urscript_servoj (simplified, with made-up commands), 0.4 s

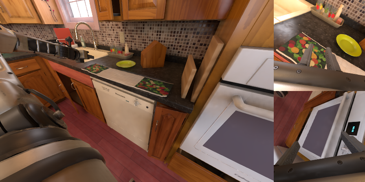R joints 152 87 -112 66 -55 114 -147, 341 -515 1134, 34 62 -71, 42 57 70, 110. L joints 11 117 -47 76 29 9 -79, 421 750 1028, 82 40 -40, 48 -87 11, 33. Torso joints 336. Head 39 36. Camera 108 55 1224, 63 51 -59, 63 -78 0
right: servoj([2.6478, 1.5237, -1.9570, 1.1461, -0.9652, 1.9949, -2.5579])
right: rq_move(0)
left: servoj([0.1952, 2.0414, -0.8231, 1.3217, 0.5049, 0.1595, -1.3782])
left: rq_move(179)
set_torso([0.336])
set_head([0.6816, 0.6327])

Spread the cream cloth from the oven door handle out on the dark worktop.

left: servoj([0.1264, 2.0759, -0.8009, 1.3047, 0.4257, 0.3077, -1.4175])
set_head([0.6798, 0.6319])
